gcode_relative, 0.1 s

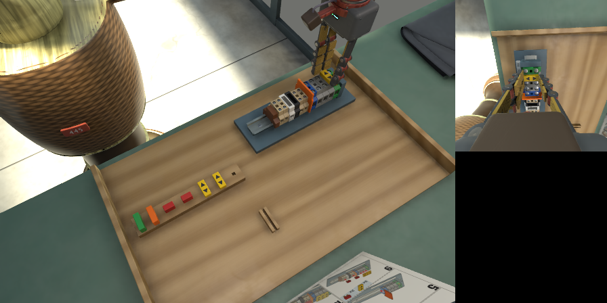R 326 585 109, 0 1 -100, 98 19 0, 35. Camera 738 235 644, -48 12 -87, 33 94 -5

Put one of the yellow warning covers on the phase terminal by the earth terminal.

G91 G1 X-1.0 Y-0.3 Z0.3 A0.0 B0.0 C0.0 S45.7
